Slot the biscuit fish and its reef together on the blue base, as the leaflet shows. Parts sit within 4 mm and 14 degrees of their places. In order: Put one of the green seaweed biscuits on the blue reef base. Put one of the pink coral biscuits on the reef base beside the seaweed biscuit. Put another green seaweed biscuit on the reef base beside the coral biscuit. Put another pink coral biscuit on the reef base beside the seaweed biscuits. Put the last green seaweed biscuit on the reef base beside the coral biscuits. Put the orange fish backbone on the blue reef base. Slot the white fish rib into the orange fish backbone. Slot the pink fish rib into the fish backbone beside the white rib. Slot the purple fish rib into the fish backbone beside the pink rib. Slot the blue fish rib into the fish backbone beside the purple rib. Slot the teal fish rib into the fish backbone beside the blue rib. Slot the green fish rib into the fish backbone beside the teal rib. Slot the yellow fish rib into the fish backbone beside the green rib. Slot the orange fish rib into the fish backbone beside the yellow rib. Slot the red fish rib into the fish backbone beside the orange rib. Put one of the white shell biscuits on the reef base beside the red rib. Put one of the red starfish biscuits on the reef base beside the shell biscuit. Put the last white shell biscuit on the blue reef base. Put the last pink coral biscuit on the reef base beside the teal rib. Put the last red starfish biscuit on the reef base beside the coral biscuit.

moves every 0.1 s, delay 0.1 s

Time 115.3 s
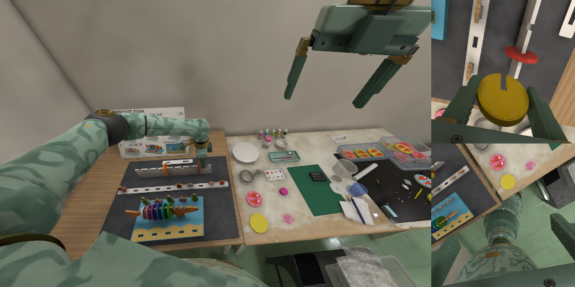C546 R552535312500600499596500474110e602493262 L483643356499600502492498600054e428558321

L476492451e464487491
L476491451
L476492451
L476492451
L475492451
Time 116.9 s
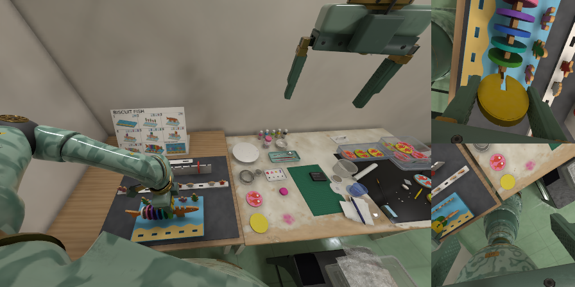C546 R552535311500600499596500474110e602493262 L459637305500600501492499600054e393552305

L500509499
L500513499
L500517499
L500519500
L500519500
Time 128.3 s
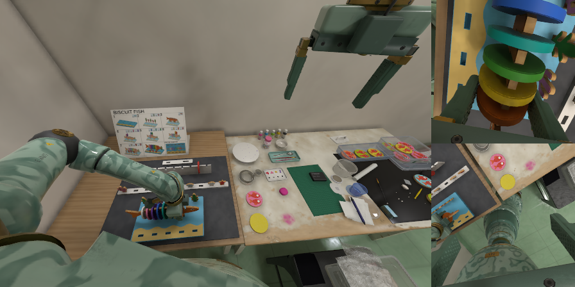C546 R552535312500600499596500474110e602493262 L464659306500600502493498600061e404565309

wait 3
L500497499
L500489499
L500479500
L499470499
L500467502
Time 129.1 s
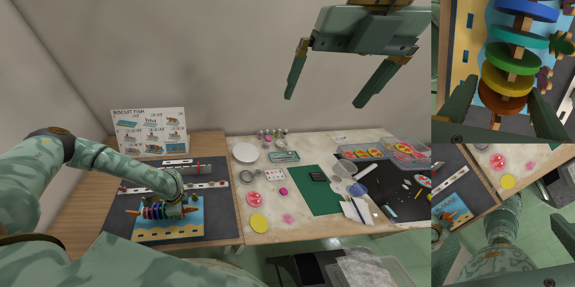C546 R552535312500600499596500474110e602493262 L464654306500600502492498600061e402562309

L503472513
L506480527
L509491541
L512499551
L513504554
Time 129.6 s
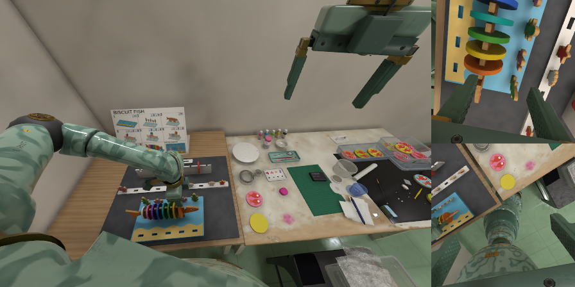C546 R552535312500600499596500474110e602493262 L466642316500600502492498600061e402555311

L513506554
L512508554
L512508555501500501500
L512508555
L512508551
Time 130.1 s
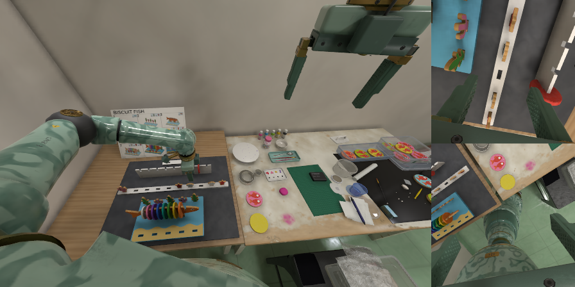C546 R552535312500600499596500474110e602493262 L472645343500600501492499600061e416557317

L509511539e532510506
L505512525
L502508512501500500500
hold
hold
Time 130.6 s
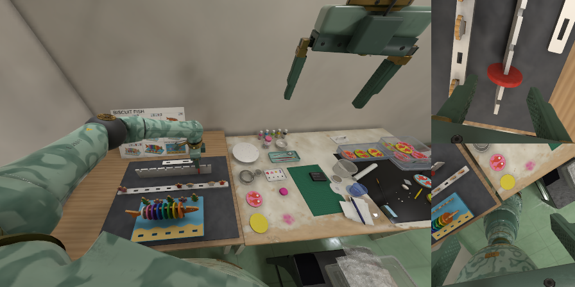C546 R552535312500600499596500474110e602493262 L476650364499600501492499600061e430562320

L499502499
L500510500
L501518501
L501522501
L500522501
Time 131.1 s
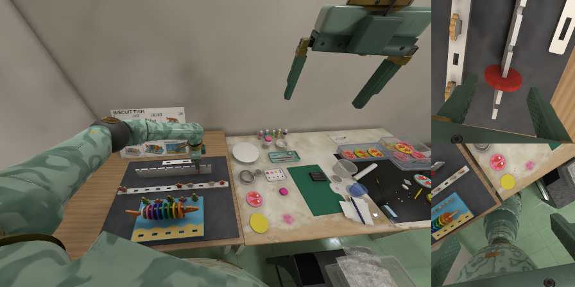C546 R552535312500600499596500474110e602493262 L476654364499600501493499600061e432565319

L500521500
L500520499
L501514500
L500507500
hold
